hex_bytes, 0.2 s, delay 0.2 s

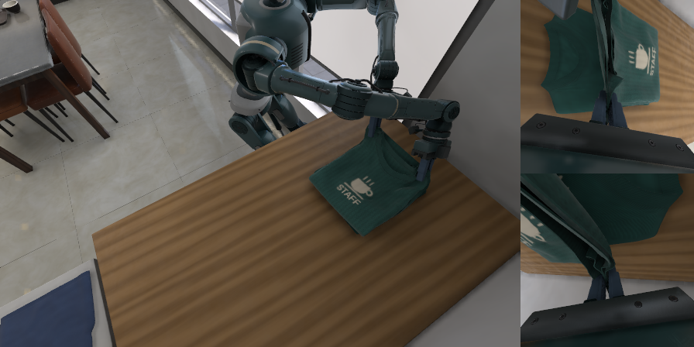R 480 721 395, -8 80 -59, 89 33 33, 7. L 364 718 577, -8 78 -62, -89 -34 -31, 6. Base. Camera 849, -5 86 51, 100 6 0

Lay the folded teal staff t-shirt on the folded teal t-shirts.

8478908307FB7F6816F3F7BD7758278178197FFF66800800800
